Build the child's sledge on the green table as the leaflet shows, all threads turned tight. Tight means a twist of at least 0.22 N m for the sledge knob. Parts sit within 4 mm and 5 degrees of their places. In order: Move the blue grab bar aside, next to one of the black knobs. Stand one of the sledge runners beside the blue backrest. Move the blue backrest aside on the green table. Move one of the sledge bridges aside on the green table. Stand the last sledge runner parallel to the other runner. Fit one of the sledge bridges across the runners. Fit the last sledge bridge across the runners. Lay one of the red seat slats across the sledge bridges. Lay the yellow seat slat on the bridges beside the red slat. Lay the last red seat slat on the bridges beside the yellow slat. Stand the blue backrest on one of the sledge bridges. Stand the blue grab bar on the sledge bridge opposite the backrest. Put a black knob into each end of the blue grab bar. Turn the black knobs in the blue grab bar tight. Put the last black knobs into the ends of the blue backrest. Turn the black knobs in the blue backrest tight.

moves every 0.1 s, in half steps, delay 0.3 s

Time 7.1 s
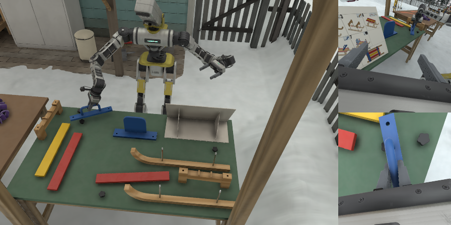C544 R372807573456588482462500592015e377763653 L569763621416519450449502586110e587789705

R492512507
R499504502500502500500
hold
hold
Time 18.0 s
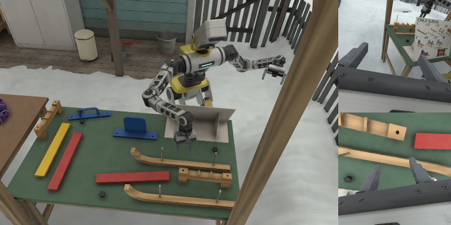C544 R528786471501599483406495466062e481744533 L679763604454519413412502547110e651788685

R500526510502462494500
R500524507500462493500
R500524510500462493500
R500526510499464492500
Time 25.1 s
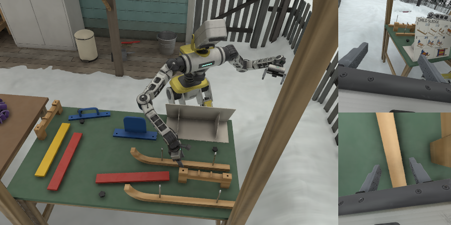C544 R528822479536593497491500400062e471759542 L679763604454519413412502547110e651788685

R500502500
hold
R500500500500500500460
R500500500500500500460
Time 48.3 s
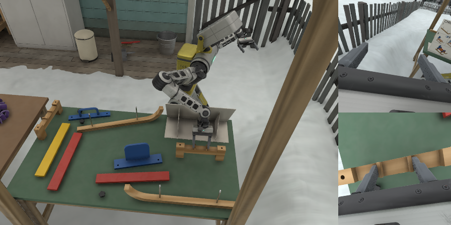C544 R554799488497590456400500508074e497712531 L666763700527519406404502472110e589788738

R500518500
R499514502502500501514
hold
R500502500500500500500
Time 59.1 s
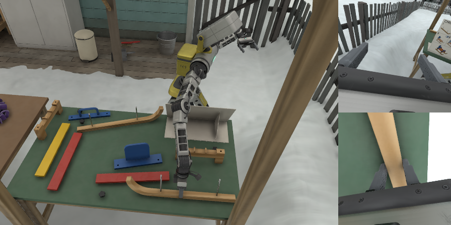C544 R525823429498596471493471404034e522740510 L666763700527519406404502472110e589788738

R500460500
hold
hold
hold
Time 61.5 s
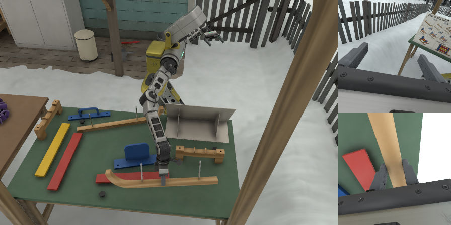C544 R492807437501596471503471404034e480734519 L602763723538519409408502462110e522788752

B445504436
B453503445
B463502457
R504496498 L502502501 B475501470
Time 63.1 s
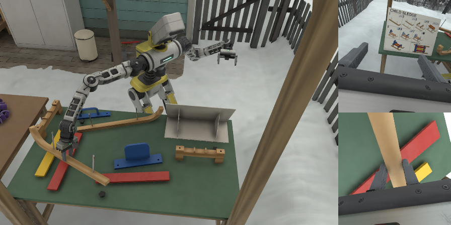C544 R365807472485596475451471418034e394734552 L612763653483519403402502518110e560788721

hold
hold
L500500500
hold
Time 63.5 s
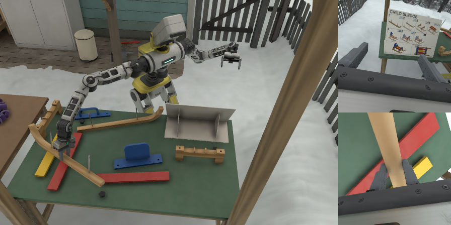C544 R360807474484596476447471420034e393734552 L616763642478519404403502523110e568788713

hold
R504494498500508500500
R509490492501518498500
R513488485504528498500
R516486482504534498500
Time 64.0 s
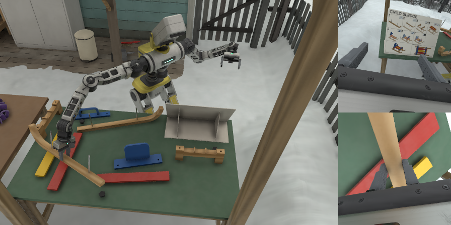C544 R361807474484596476447471420034e393734552 L616763642478519404403502523110e567788713

R520484483502538497500
R523484482501538496500
R527484483502536497500
R530486483502536497500
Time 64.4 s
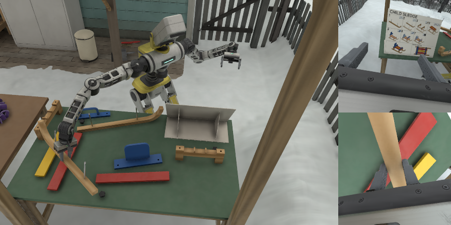C544 R363805471481597483429474434034e397736548 L616763642478519404403502523110e567788713

R533484485501538496500
R536484489501538496500
R539484491501536496500
R542484494501536496500
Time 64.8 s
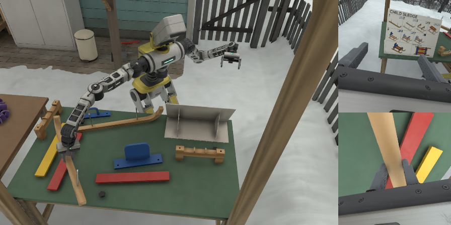C544 R369803467479597490413477457034e403740541 L616763642478519404403502523110e567788713

R547484497501538496500
R550486502501538496500
R552486506501536496500
R553484512499536494500
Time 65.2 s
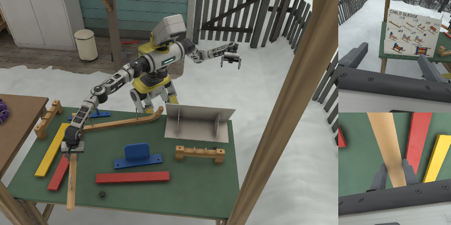C544 R378800465481598497403480484034e408741537 L616763642478519404403502523110e567788713

R557484517499538494500
R559484521499538494500
R563484526499538494500
R563484532499538494500
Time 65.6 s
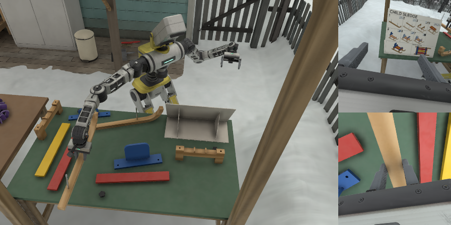C544 R389797467484599501402484512034e408740537 L616763642478519404403502523110e568788713

R565486536499538494500
R565486540499536494500
R566484546499536494500
R566484552498538493500
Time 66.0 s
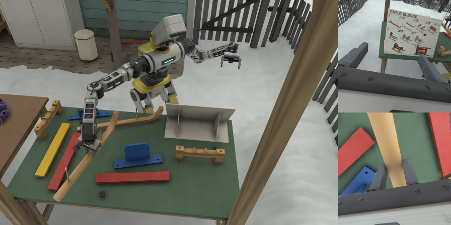C544 R402795472488599504409487540034e403738541 L616763642478519404403502523110e568788713

R568484556496538495500
R569484558498538496500
R566484562499538494500e478492526
R566484566498538493500e480496527
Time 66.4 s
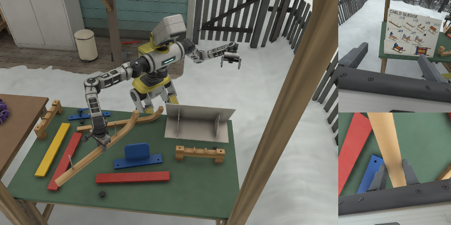C544 R416792482492600504424491565034e397736547 L616763642478519404403502523110e568788713

R565484570496536495500
R564486572496536495500
R561484572496538495500
R558484573497536498500
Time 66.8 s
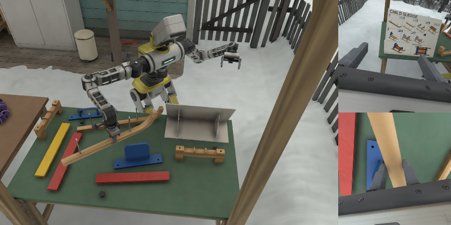C544 R430790495496600503446495584034e393733553 L616763642478519404403502523110e568788713

R549486561497530498500
R537490545498520496500
R519494524500510497500
hold
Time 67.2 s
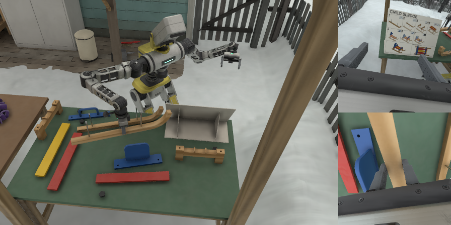C544 R442787510497600501471498596034e390732558 L616763642478519404403502523110e568788713

hold
R501496498500500497500
hold
hold
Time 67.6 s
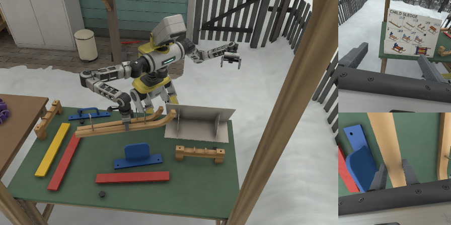C544 R446786515498600500478499597034e389731559 L616763642478519404403502523110e568788713

R498522489
R497548478
R493572465
R491584461
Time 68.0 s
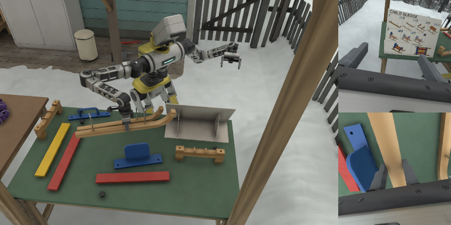C544 R446787514500600500478500598034e389731559 L616763642478519404403502523110e568788713

R493590460
R493586462500498500500
R495576474
R498566486
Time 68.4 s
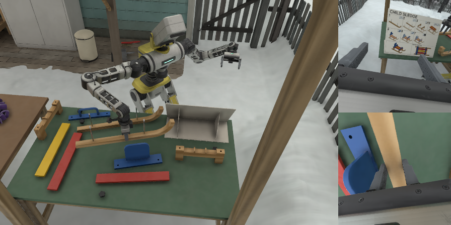C544 R444803507500600500478500597034e391732555 L616763642478519404403502523110e568788713

R501552496
R500538500
R499524502
R500516500500500500517
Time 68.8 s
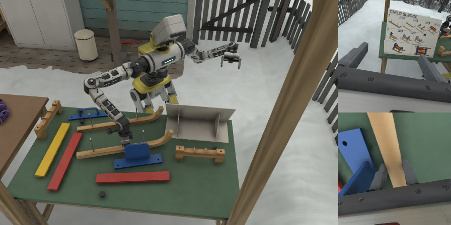C544 R443820502499600500477499597034e396736549 L616763642478519404403502523110e568788713

hold
hold
hold
R500500500
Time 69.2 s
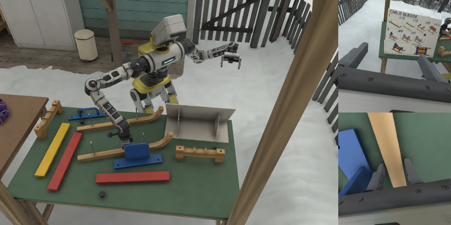C544 R443825502500600501477500597051e397737547 L616763642478519404403502523110e568788713

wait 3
R500500500500500500460
R500500500500500500460
R500500500500500500460
R500500500500500500490
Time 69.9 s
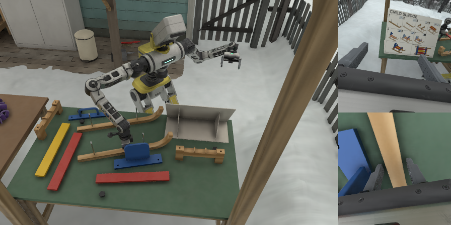C544 R443825502499600500477499597051e397737547 L616763642478519404403502523110e568788713

R500500500500500500490
R500500500500500500490
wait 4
R500496500
R497494500
R494494498
R492496497
R494500498500500500500
R498502499500500500517
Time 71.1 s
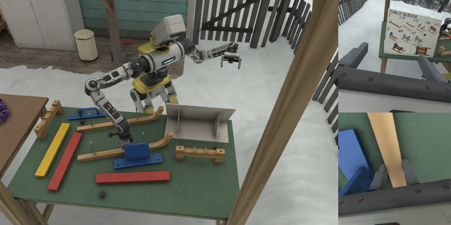C544 R443825502499600501477499597034e397737547 L616763642478519404403502523110e568788713

hold
R500502500
hold
hold
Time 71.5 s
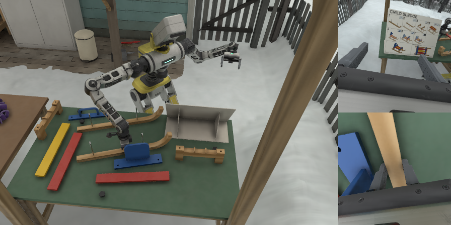C544 R442825502499600500477499597045e397737547 L616763642478519404403502523110e568788713

hold
R500486500
R500468500
R500442500
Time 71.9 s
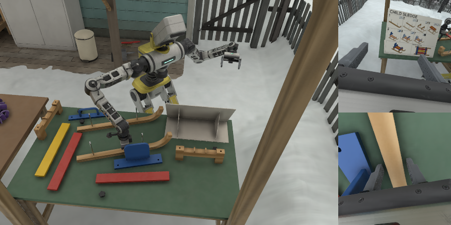C544 R442825502499600500477499597051e397737547 L616763642478519404403502523110e568788713

R502422501
R506410505500496500500e483490520
R513408510501490498511e487494518
R529420521500480497500e492498511
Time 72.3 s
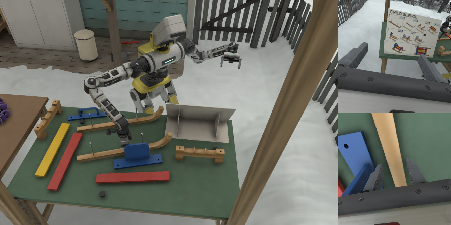C544 R442817502499600500477499597051e396735549 L616763642478519404403502523110e568788713

R545434530501470496500
R554444535499464494500
R554452538499462494500
R554464538498460493500
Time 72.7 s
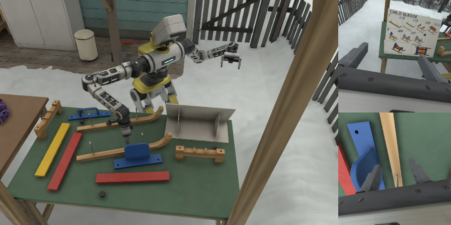C544 R446799505501600500467500594062e393734553 L616763642478519404403502523110e568788713

R553476536498460493500
R551488532498462493500
R549498531498462493500
R549502528496462492500
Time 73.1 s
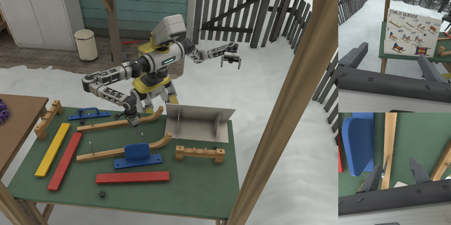C544 R458789513505600499442504581062e394734552 L616763642478519404403502523110e568788713

R547504527496462492500
R545504526496460492500
R543506522495462494500
R544506518495462494500
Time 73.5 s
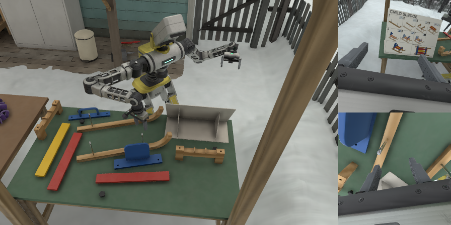C544 R468788519511599499422509562062e396735549 L616763642478519404403502523110e568788713

R544506515493462492500
R542506511492462494500
R541506508492462494500
R542506504492462494500
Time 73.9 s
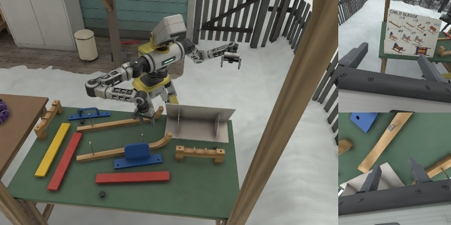C544 R478790523516599499408515536062e399737545 L616763642478519404403502523110e568788713

R543506502492462494500
R544506498492462494500
R545506493490464493500e527504477
R546506489490464493500
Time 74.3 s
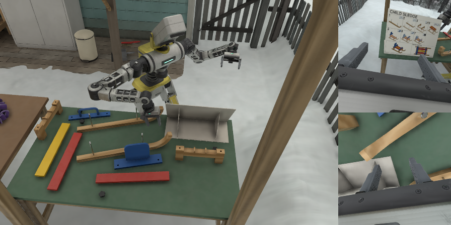C544 R487791525520598498402521508062e404739540 L616763642478519404403502523110e568788713

R546504484490462493500
R547506483489462494500
R550506480488464493500
R552506476488464493500
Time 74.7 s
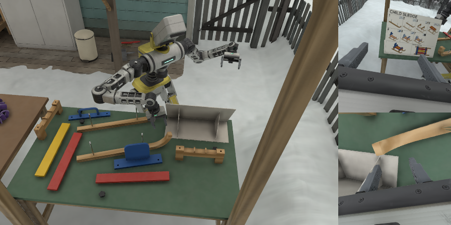C544 R495792524525597498404524484062e410740535 L616763642478519404403502523110e568788713

R552506474488464493500
R554506470488464493500
R555504469486464495500
R559504467485464494500
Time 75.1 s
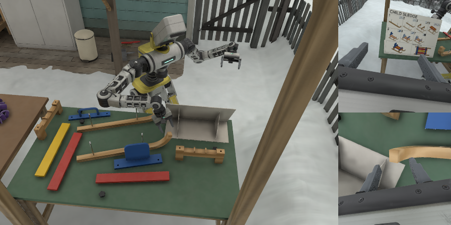C544 R506793519530595497414526456062e418743531 L616763642478519404403502523110e568788713

R562504464485464494500
R564506460485464494500
R565506459485464494500
R568506458485464494500
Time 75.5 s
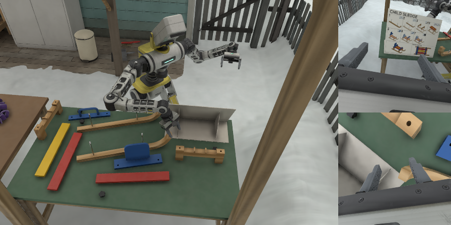C544 R519795512535593497433523430062e427746526 L616763642478519404403502523110e567788713

R571504458482464494500
R573504459482466494500
R574504457482466494500
R576504457482466494500
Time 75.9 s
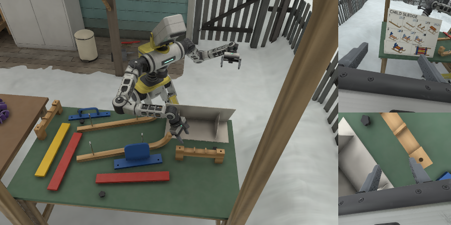C544 R531796504540592497452518414062e440749523 L616763642478519404403502523110e567788713

R575504459482466494500
R563504465485472494500
R546502474488480496500
R525502486494490498500
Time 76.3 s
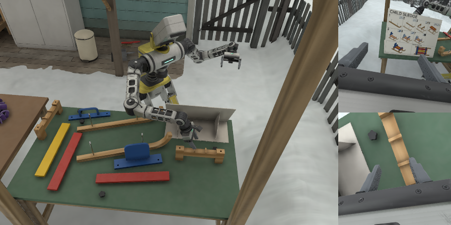C544 R549797494544589496479506402062e456750522 L616763642478519404403502523110e567788713

hold
hold
hold
R500522500
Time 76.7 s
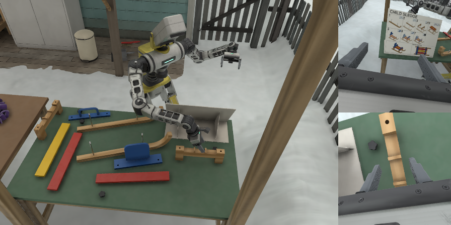C544 R558798489547588496491500400062e467751524 L616763642478519404403502523110e567788713

R500546500
R500562500
R500562500
R497554500
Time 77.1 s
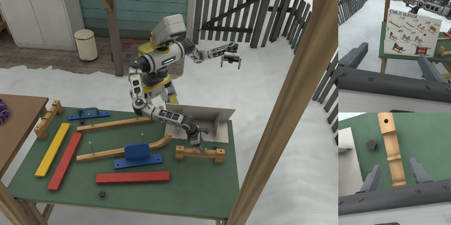C544 R558801489547588496491500400062e467751524 L616763642478519404403502523110e568788713

R498542499
R500530500
R502520501
R500510500
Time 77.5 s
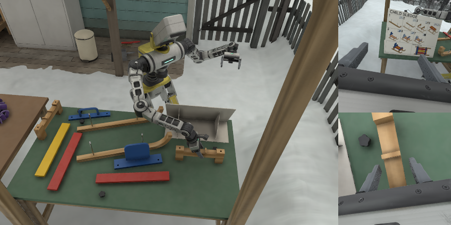C544 R557813489547588496491500400062e468757525 L616763642478519404403502523110e568788713

hold
hold
R500498500500498500460
R500500500500498500460
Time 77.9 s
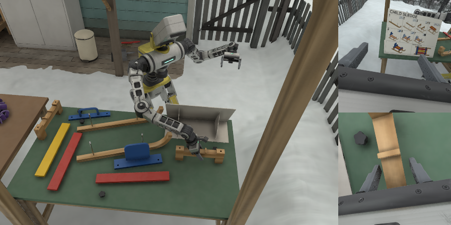C544 R557817489547588496491500400062e469759526 L616763642478519404403502523110e568788713

R500500500500500500460
R500500500500500500467
hold
hold
hold
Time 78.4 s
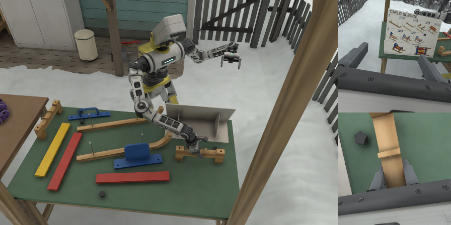C544 R557816489547588496492500400034e469759526 L616763642478519404403502523110e568788713

hold
R500490500
R500476500
R501448498
R502424501
R500402500
R498394499
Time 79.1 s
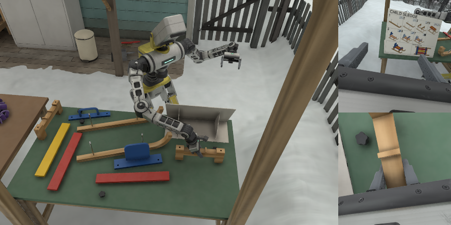C544 R557814489547588496492500400034e468758526 L616763642478519404403502523110e568788713

R500392500
R500394503e500446493
R500392500
R498396499
